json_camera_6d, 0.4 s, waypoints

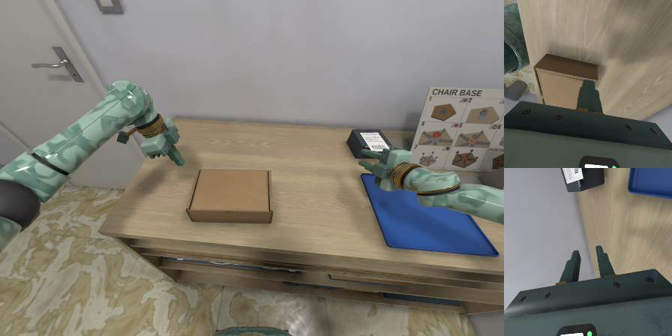R 362 -32 602, -23 -38 90, 1 92 39, 30. L -224 -21 583, 26 65 72, 3 -75 66, 0. Base. Head 0 48. Camera 566, 0 -67 -74
{"right": {"position": [0.362, -0.032, 0.602], "rotation": [0.974, -0.101, 0.204, 0.014, 0.920, 0.392], "gripper": 0.030}, "left": {"position": [-0.224, -0.021, 0.583], "rotation": [-0.965, 0.151, 0.214, 0.030, -0.747, 0.664], "gripper": 0.000}, "base": [0.000, 0.000, 0.000], "head": [0.001, 0.836]}

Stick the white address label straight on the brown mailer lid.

{"right": {"position": [0.516, -0.059, 0.640], "rotation": [0.973, -0.105, 0.205, 0.015, 0.917, 0.399], "gripper": 0.030}, "left": {"position": [-0.224, -0.021, 0.584], "rotation": [-0.965, 0.151, 0.213, 0.030, -0.747, 0.664], "gripper": 0.000}, "base": [0.000, 0.000, 0.000], "head": [0.000, 0.836]}
